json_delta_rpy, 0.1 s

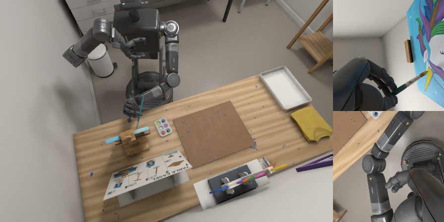R 348 74 439, -47 84 -28, 26 -17 -95, 72, tips 15 3 124, 24 90 126, 6 90 125, -10 41 66, -21 40 59. L 666 62 305, 48 75 45, -32 64 -70, 4, tips 15 -38 125, 24 -57 125, 6 -57 125, -10 -43 56, -22 -42 51. Base. Camera 1044 214 1145, -43 -1 -90, -2 100 -1

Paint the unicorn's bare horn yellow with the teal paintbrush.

{"right": {"grip": 0.76}, "left": {"position": {"x": 2.0, "y": 1.4, "z": -1.8}, "rotation": {"roll": -0.2, "pitch": 0.2, "yaw": 0.3}, "grip": 0.00}}
